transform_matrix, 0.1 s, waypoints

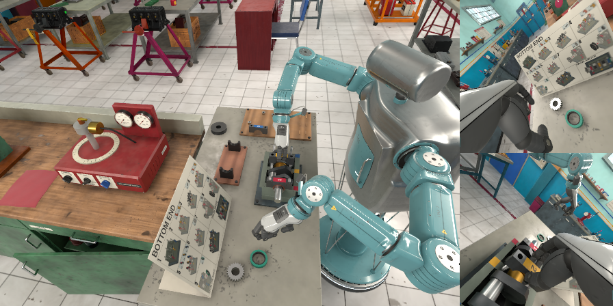R 452 22 175, 0 0 -100, 15 99 0, 15, tips 15 31 124, 24 61 125, 6 61 125. L 508 384 202, 0 0 -100, -95 -31 0, 31, tips 16 -15 108, 16 -79 109, 6 -44 74. Base. Camera 561 781 938, 9 -71 -70, -100 -6 -7
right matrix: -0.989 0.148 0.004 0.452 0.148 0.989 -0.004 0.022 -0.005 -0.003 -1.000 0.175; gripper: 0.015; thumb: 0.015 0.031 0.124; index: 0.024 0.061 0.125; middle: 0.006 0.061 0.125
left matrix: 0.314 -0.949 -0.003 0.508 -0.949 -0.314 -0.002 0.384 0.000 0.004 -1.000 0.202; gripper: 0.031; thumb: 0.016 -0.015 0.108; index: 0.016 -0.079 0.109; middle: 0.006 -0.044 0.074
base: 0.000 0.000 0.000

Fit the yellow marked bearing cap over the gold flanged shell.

right matrix: -0.989 0.148 0.005 0.452 0.148 0.989 -0.004 0.022 -0.005 -0.003 -1.000 0.156; gripper: 0.000; thumb: 0.016 0.046 0.120; index: 0.023 0.053 0.123; middle: 0.006 0.054 0.122
left matrix: 0.300 -0.954 0.002 0.508 -0.954 -0.300 -0.002 0.384 0.003 -0.001 -1.000 0.202
